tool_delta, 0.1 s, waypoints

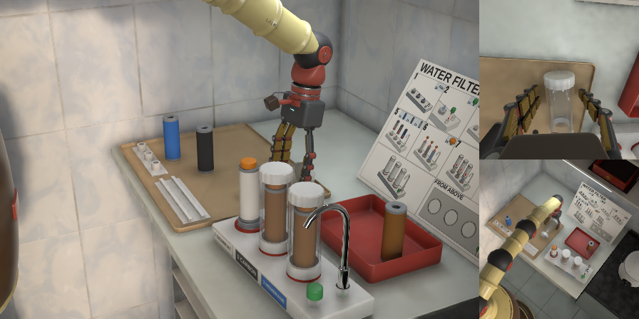R 105 633 1276, -15 99 -8, 49 0 -87, 84. Base. Camera 1471, -1 42 91, 100 1 0

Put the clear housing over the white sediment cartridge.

R501501504501500499500 B500500500
